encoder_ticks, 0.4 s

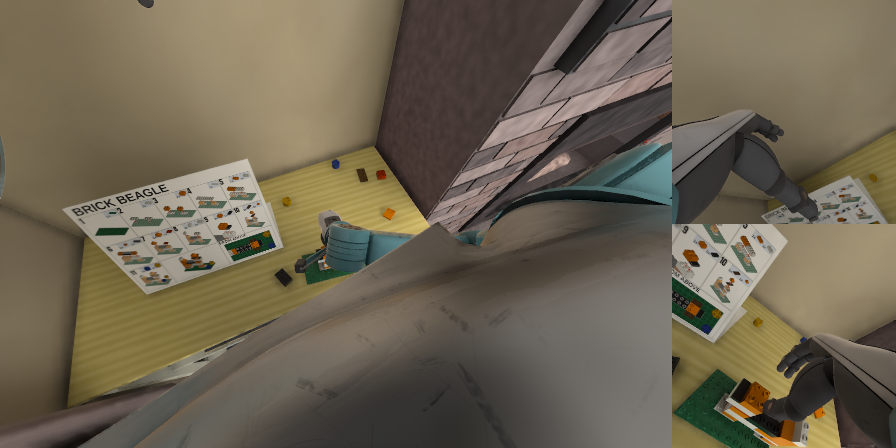R joints 7 27 -53 132 -18 -101 73, 312 -144 876, 0 0 -100, 94 -35 0, 45, tips 14 16 125, 23 75 125, 6 76 125. L joints 98 -13 -37 63 26 -115 43, 542 -31 1323, 0 0 -100, -100 0 0, 96, tips 15 12 123, 21 -106 124, 4 -106 125. Torso joints 380. Base. Camera 99 -34 1417, 40 -25 -88, -53 -85 0
2124,2361,1444,3551,1840,894,2873,45,14,16,125,23,75,125,6,76,125,3164,1901,1629,2769,2349,739,2543,96,15,12,123,21,-106,124,4,-106,125,380,0,0,2048

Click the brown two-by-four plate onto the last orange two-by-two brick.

2164,2328,1620,3461,1882,817,2938,47,15,16,125,24,77,125,7,77,125,3164,1900,1629,2768,2349,739,2543,96,15,12,123,21,-106,124,4,-106,125,380,0,0,2048
